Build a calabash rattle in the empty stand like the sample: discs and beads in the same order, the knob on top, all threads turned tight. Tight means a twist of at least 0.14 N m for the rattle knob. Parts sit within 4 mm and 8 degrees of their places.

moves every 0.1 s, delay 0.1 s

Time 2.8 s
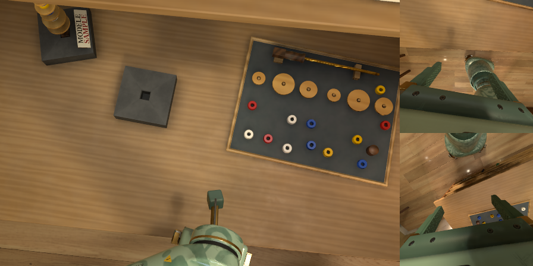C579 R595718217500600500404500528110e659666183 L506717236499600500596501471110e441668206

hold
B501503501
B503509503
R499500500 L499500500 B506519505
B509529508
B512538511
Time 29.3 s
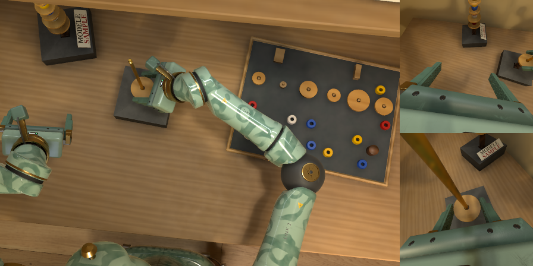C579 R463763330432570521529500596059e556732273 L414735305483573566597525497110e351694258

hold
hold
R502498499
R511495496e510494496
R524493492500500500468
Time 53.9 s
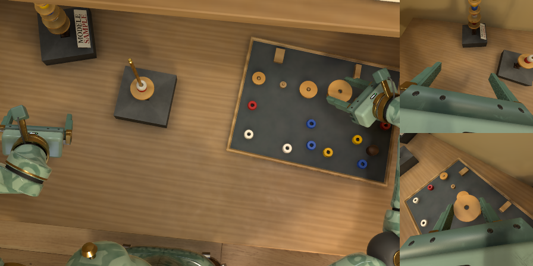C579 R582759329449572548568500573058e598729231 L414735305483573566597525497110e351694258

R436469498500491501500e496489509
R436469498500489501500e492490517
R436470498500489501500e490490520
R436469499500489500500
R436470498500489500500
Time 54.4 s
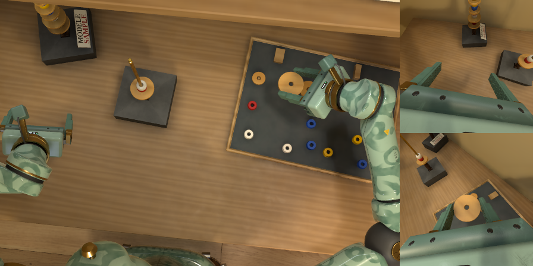C579 R549743328441571538554500584058e596724237 L414735305483573566597525497110e351694258

R436469498500489500500
R437469498500490501500
R437469498500490501500
R437470499500491500500
R437470499501493500500
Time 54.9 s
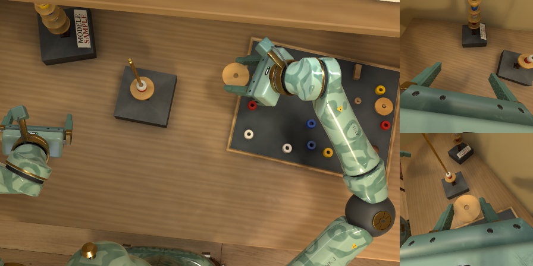C579 R515727327435571526537501593058e584717252 L414735305483573566597525497110e351694258

R437469498501494501500
R438469498500495501500
R442471498
R448475499501499500500
R462481499
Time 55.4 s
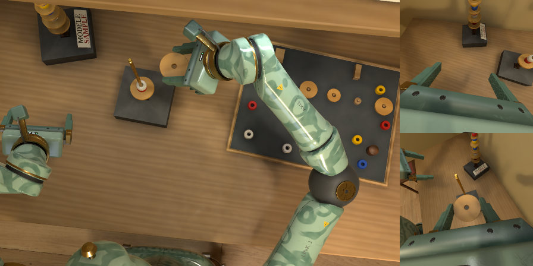C579 R483712327433571520529501596058e564706266 L414735306483573566597525497110e351694258

R476488499
R490494499
hold
R500499499
hold
R499500500
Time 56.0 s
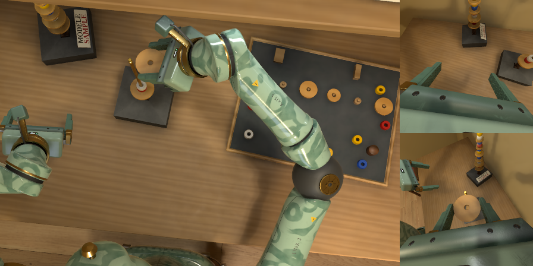C579 R474708327433571521529500596058e556702269 L414735305483573566597525497110e351694258

R492500502
R483500505
R478500506
R478502506
R483504504
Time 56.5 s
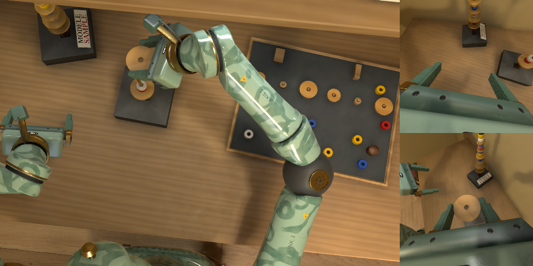C579 R468708329433571520529500596058e550701271 L414735305483573566597525497110e351694258

R489506503
R495506501
R499505500
R501507499
R500510499
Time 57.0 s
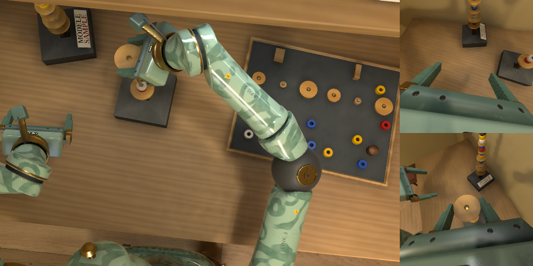C579 R462711331433571521529500596058e546702272 L414735306483573566597525497110e351694258

R500515499
R500521499
R501529499
R500536500
R500541500
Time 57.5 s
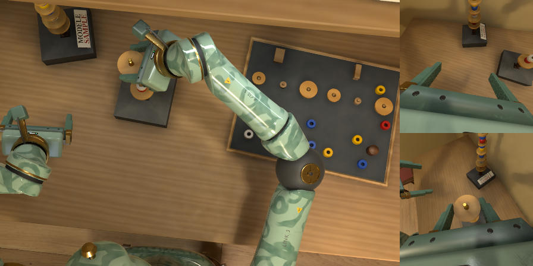C579 R463721330433571521529500596058e549708273 L414735305483573566597525497110e351694258

R500544499
R500546499
R500545499
R500538499
R500528499
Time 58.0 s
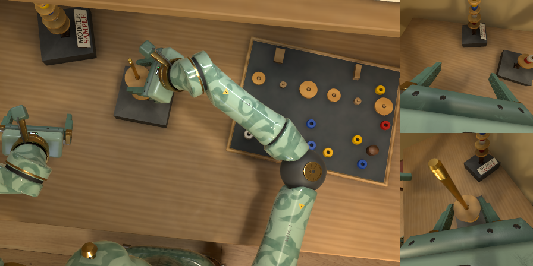C579 R462744330432571521529500596058e554722273 L414735305483573566597525497110e351694258

R501518499
R501512499
R500507500
R500504500
hold
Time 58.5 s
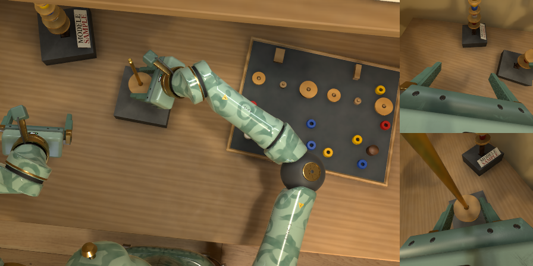C579 R463754330432571521529500596058e555728273 L414735305483573566597525497110e351694258

hold
R500500499500500500510
hold
hold
R508496497
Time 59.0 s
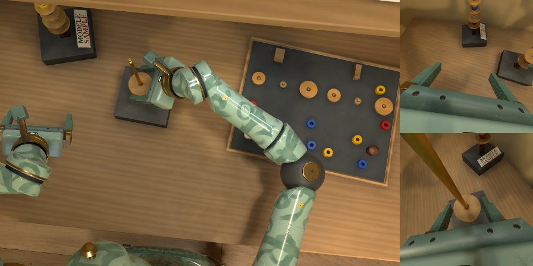C579 R463755330432571520529500596068e555728273 L414735306483573566597525497110e351694258

R520493493500500500469
R537493488
R552497482
R561505478
R563513476e549506462
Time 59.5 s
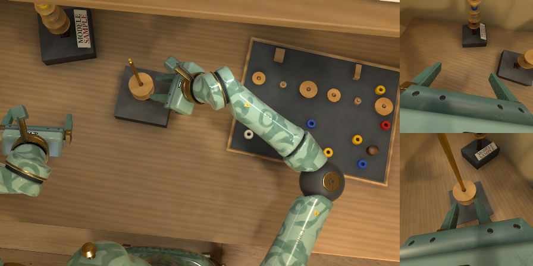C579 R477753326432571521529500596037e568728267 L414735306483573566597525497110e351694258

R562519476
R562520476
R562522476
R562521476
R557525477499500499500
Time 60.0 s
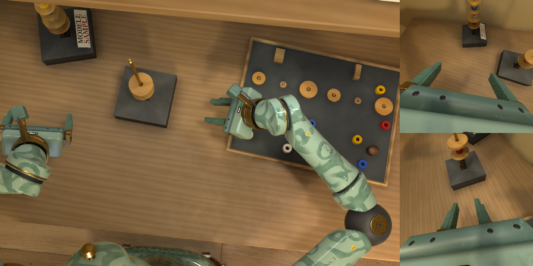C579 R510762313432570521529500596037e591733244 L414735305483573566597525497110e351694258

R548531480
R532531487
R516525494
R505515498
R501506499
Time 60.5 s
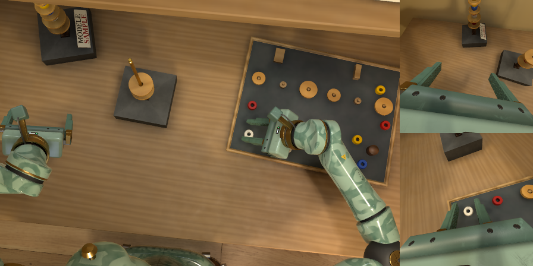C579 R531776305433571521529500596037e599736228 L414735305483573566597525497110e351694258

hold
hold
R500500499
R499504499
R499508498
R500510499
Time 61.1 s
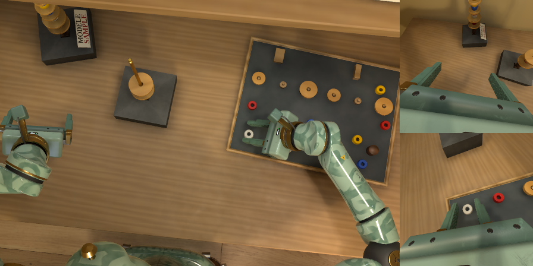C579 R531779305433571520529500596037e599736228 L414735305483573566597525497110e351694258

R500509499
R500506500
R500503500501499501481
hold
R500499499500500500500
